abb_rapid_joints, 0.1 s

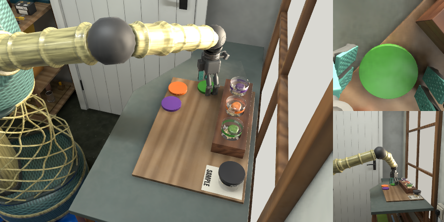R joints 118 43 42 84 115 66 39, 847 -391 828, 1 0 -100, -21 -98 0, 93. Torso joints 532. Camera 301 -1176 1631, 29 64 -71, 91 -41 1
MoveAbsJ [117.5,43.3,41.9,83.7,114.6,65.6,38.6], vmax, fine, tool0;
g_MoveTo 92.7;
Set_torso [532.4];

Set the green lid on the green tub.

MoveAbsJ [117.6,43.3,41.9,83.8,114.6,65.6,38.6], vmax, fine, tool0;
g_MoveTo 71.7;
